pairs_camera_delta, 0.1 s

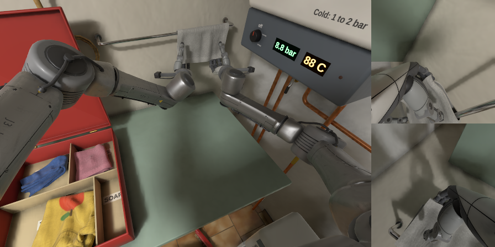R 154 -336 790, -15 -97 20, -9 21 97, 65, tips 12 10 134, 25 92 135, 7 92 135, -12 92 131. L -19 -298 729, 4 -97 24, -3 -24 -97, 81, tips 11 -2 134, 25 -99 135, 7 -99 135, -12 -100 132. Base. Head -12 46. Camera 646, 0 -69 -72

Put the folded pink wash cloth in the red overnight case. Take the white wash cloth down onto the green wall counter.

R: position x=+0 y=+0 z=+0 grip=+1 thumb thumb_x=+0 thumb_y=+0 thumb_z=+0 index index_x=+0 index_y=+0 index_z=+0 middle middle_x=+0 middle_y=+0 middle_z=+0 ring ring_x=+0 ring_y=+0 ring_z=+0 | L: position x=+1 y=+3 z=+0 grip=+1 thumb thumb_x=+0 thumb_y=-1 thumb_z=+0 index index_x=+0 index_y=+0 index_z=+0 middle middle_x=+0 middle_y=+0 middle_z=+0 ring ring_x=+0 ring_y=+0 ring_z=+0 | base forward=+0 left=+0 turn_left=+0.0
